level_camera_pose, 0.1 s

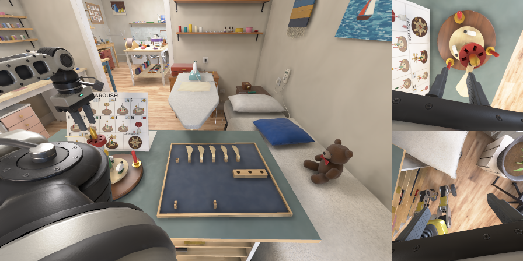R 405 84 -166, 0 100 0, 64 0 -77, 110. L -385 283 466, 0 100 2, -10 2 -100, 36. Base. Head 50 34. Camera 538, 0 56 83, 100 0 0
R601521209500600500564500423110 L404571366500600502490502400036 B500500500 E500500

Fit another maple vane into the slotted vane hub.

L412571374500600500480500402036
